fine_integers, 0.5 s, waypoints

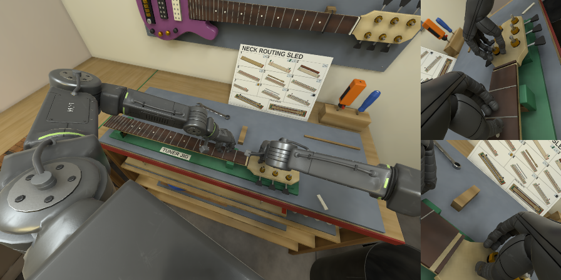R 500 68 74, -1 7 -100, 97 24 0, 24, tips 14 23 104, 18 56 105, 4 63 107, -10 57 102, -23 58 92. L 448 197 81, 1 -1 -100, -73 68 -1, 12, tips 13 -28 103, 17 -52 104, 3 -54 105, -11 -56 102, -23 -58 92. Base. Head 33 52. Camera 114 43 616, 51 34 -79, 55 -84 0
50033,6760,7390,-18976,-24325,-756,2431,1387,2294,10421,1782,5625,10526,369,6346,10700,-1036,5713,10210,-2294,5808,9183,44789,19676,8089,-12511,28764,-177,1238,1264,-2815,10306,1739,-5225,10445,337,-5402,10460,-1064,-5611,10232,-2312,-5813,9156,0,0,0,5826,9092

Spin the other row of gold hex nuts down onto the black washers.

52701,-4350,7205,-19002,-24314,-618,875,1351,2268,10421,1741,5461,10514,310,5285,10390,-1075,5662,10232,-2290,5795,9181,44734,19842,7130,-12475,28873,0,1859,1258,-2472,10487,1737,-5525,10548,317,-5525,10544,-1066,-5604,10235,-2303,-5799,9155,-36,-43,-2,5657,9014
